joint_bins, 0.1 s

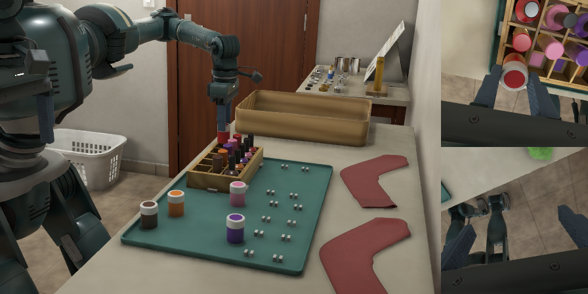R joints 118 76 -89 128 -67 107 -125, 310 -301 270, 0 0 -100, 0 -100 0, 110. L joints 80 100 -85 129 -92 85 39, 287 411 111, 0 0 -100, 17 -99 0, 35. Torso joints 382. Base. Camera 886 -786 520, -43 84 -33, 89 46 2

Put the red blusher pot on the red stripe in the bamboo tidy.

128 128 128 128 128 128 128 255 128 128 128 128 128 128 128 68 128 128 128 128
